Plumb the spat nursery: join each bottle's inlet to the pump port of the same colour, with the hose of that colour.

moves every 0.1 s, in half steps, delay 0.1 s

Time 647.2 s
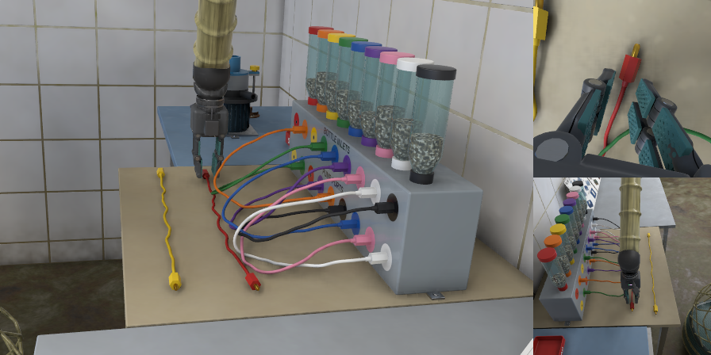C518 R473618610498600505597501524028e476474524

R498516500
R500506500
R500502500500500498487
hold
hold
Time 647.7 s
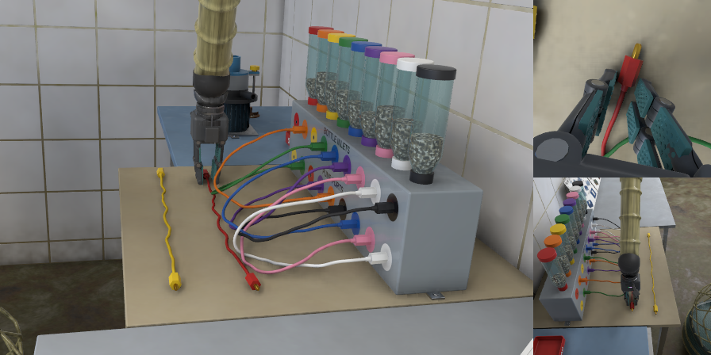C518 R473622610499600505597500524018e476477525

hold
R498498500500500502497
R498480500
R496458499500502500500
R473442492500508498500e495446491
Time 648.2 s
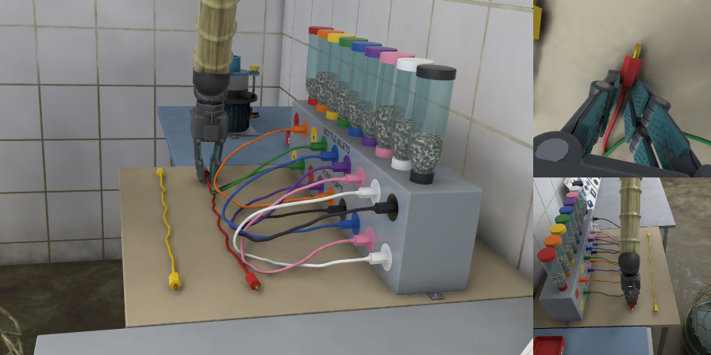C518 R472621610498600505597501524017e476475524

R442438482500516500491e491432494
R421444475500524500491e485426504
R409456471498528500491e482434513
R401468472498532502500e480444521
R399474473500534502500e480452525
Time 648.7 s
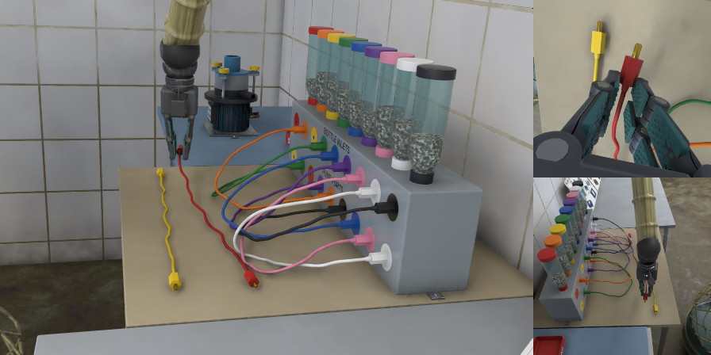C518 R454605604500600506600499504017e473458525

R402478478500536502500e479462529
R412482484498534502500e483476530
R444486495498536502500e491488517
R481492505500538500500e497498508
R508492515500538500500
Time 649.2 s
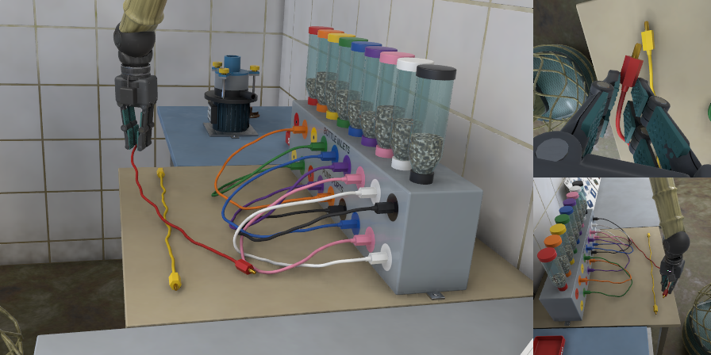C518 R433600600502600505596500471016e468448532

R525488520500538500500
R546486528500536500500
R564486531500536500500e509508481
R574488532500538500500
R574488530500538500500
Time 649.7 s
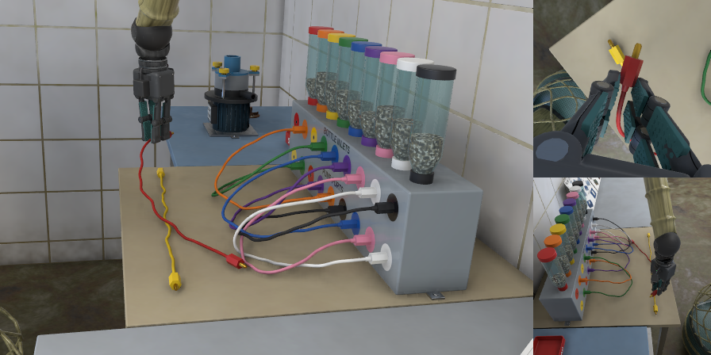C518 R445597607503600504580500439016e469449530

R574486532500536500500e505508493
R576486533500538498500e505510493
R580488533500538498500e505514497
R584486534500538500500e504516501
R587484537500536500500e503516505
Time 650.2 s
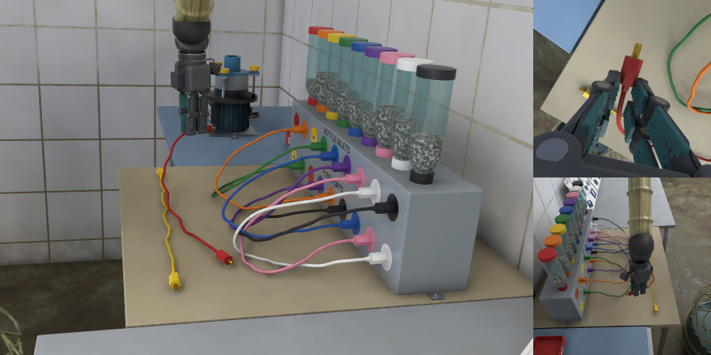C518 R466594616504600502553500415016e471452528

R591484537500536498500e502518511
R591486537500534498500e504526511
R595486536500530498500e504528511
R600486531502518498500e504530511
R597488526e507538509
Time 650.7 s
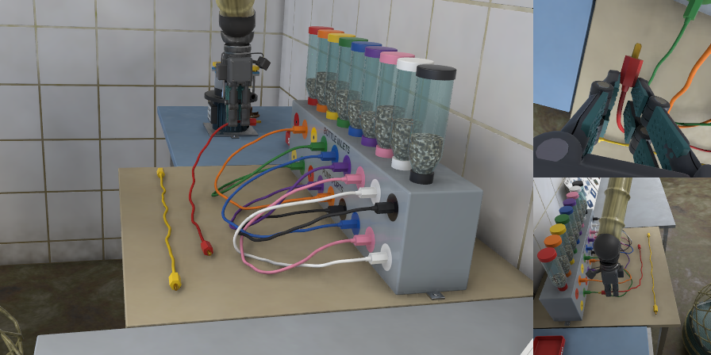C518 R491589625505600501525499403016e472459530

R576500517
R551514508500500498500
R524512504
R506504501
hold
